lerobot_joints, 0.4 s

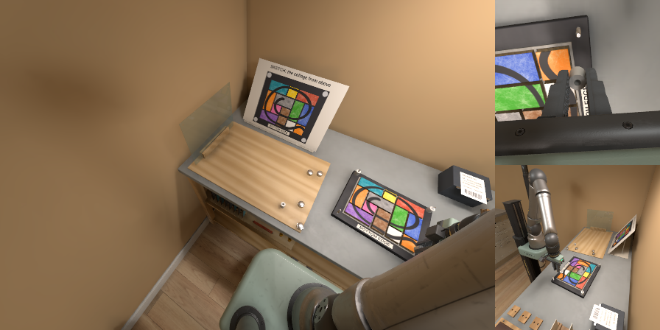R joints 6 20 -30 128 18 35 49, 365 -203 88, 0 1 -100, -99 13 0, 17. Torso joints 509. Base. Camera -6 188 690, 49 30 -82, 53 -85 0
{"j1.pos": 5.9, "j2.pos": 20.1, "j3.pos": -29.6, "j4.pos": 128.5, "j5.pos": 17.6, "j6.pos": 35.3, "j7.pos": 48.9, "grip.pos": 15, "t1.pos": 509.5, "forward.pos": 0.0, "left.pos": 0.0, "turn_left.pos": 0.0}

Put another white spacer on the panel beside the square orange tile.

{"j1.pos": 12.0, "j2.pos": 23.0, "j3.pos": -29.0, "j4.pos": 126.3, "j5.pos": 19.5, "j6.pos": 34.9, "j7.pos": 42.1, "grip.pos": 0, "t1.pos": 509.5, "forward.pos": 0.0, "left.pos": 0.0, "turn_left.pos": 0.0}
